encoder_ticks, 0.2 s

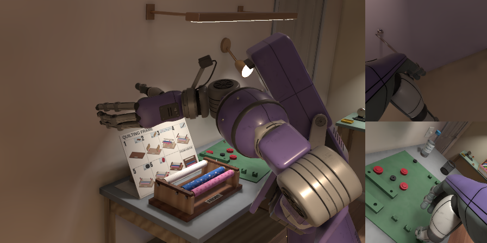R joints 68 89 -48 83 52 -94 82, 354 -663 206, 0 1 -100, -3 -100 -1, 34, tips 15 22 124, 24 71 125, 6 71 125, -10 40 66. L joints 34 123 24 132 -112 69 1, 407 302 589, 96 -27 0, -26 -93 28, 96, tips 15 12 123, 21 -106 124, 4 -106 125, -13 -107 122. Torso joints 515. Base. Camera -14 1026 805, 34 -89 -30, -93 -37 4
2826,3055,1506,2997,2637,981,2986,34,15,22,124,24,71,125,6,71,125,-10,40,66,2434,3449,2316,3551,774,2835,2057,96,15,12,123,21,-106,124,4,-106,125,-13,-107,122,515,0,0,2048

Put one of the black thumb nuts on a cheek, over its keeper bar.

2825,3057,1505,2996,2639,984,2985,34,15,23,124,24,72,125,6,71,125,-10,40,66,2433,3452,2318,3552,775,2836,2059,96,15,12,123,21,-106,124,4,-106,125,-13,-107,122,515,-16,-29,2074
